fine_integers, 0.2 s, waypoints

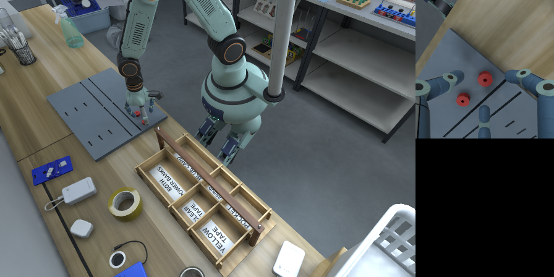R 326 -106 66, 0 0 -100, 98 21 0, 66, tips 0 -41 146, 36 20 146, -36 20 146. Base. Camera 604 620 810, -41 -47 -78, -75 66 0
32592,-10583,6570,-19690,-24471,6,6639,0,-4141,14616,3582,2027,14633,-3574,2013,14628,0,0,0

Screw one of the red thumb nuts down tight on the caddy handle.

32694,-10670,6472,-19732,-24513,28,6652,0,-4138,14620,3617,2054,14623,-3623,2065,14617,-1,2,0
